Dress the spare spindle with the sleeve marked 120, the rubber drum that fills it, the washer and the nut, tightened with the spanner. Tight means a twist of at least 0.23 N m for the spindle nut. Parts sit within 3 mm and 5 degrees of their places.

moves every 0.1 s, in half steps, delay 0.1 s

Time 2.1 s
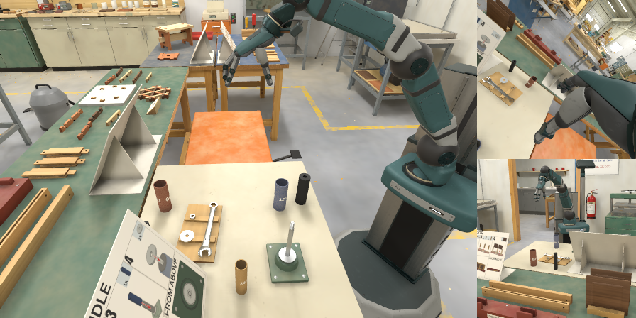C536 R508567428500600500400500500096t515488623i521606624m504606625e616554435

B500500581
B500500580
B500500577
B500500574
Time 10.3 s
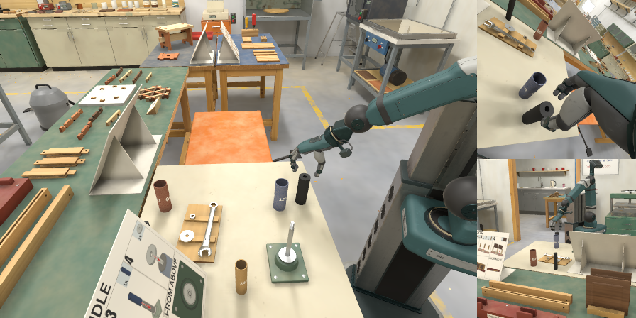C536 R555638423500600500412500547055t515512624i521582626m504582625e650540377

R500536500
R502536499t500505500i500495500m500495500
R501530497t500504500i500494500m500495500
R499524498t500504500i500494500m500495500
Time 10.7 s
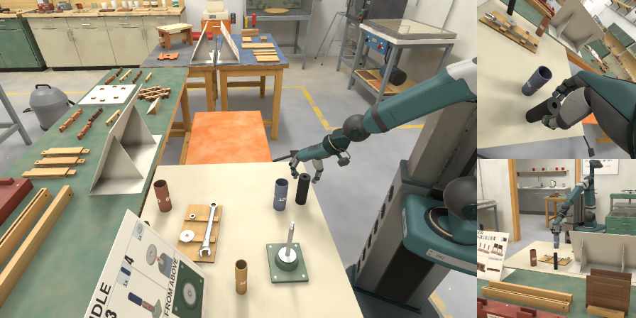C536 R555646422500600500412500547044t515517624i521576626m504576625e645541379

R500512500i500494500m500495500
Rt500504500i500494500m500495500
R500500500t500504500i500494500m500495500
Rt500504500i500494500m500495500
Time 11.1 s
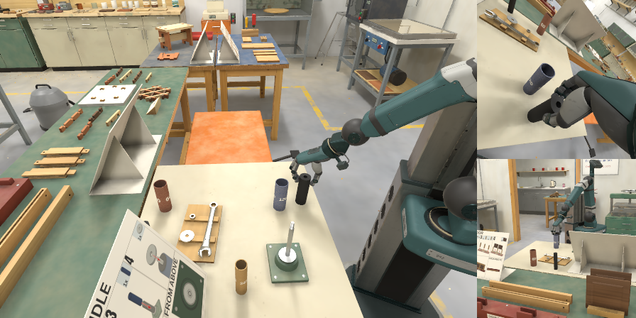C536 R555648422500600500412500547033t515521624i521569626m504569625e644541380

Rt500499500i500500499m500495500
Rt501514497i500490497m500496498
R500498500t502529492i499482494m500493497
R498476492500498500500t503532490i499480494m500492497
R493448481500494500500t502527491i499483494
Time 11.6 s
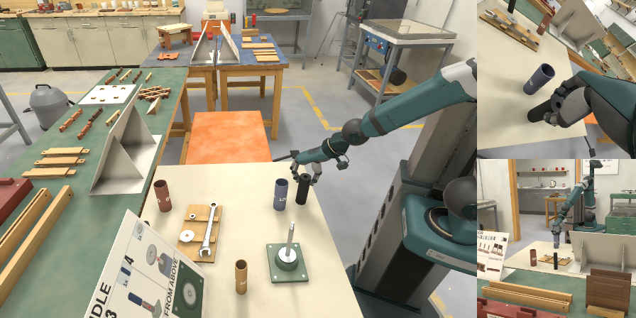C536 R555646422500600500411500546028t515524624i521566625m504568625e645540379

R487432461500488500500t503529490i499480493m501490496
R478426446500484500500t503530490i499478492m501489496
R473428433500480500500t504533488i499476491m501488495
R471434422500478500500t504536486i498475490m500487495
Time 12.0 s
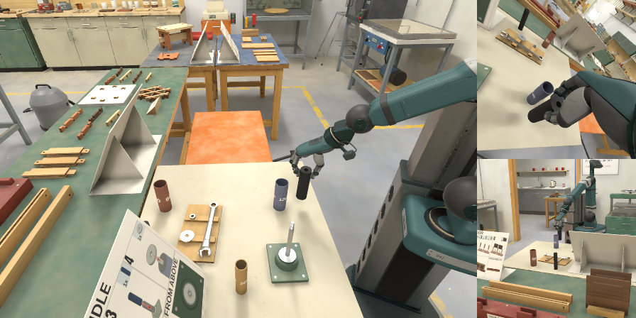C536 R552633413500600500407500538027t515524624i522566625m504567625e652540376

R468438417498478501500m500488495
R467440415498478501500
R468442412499476498500
R468444412499476498500
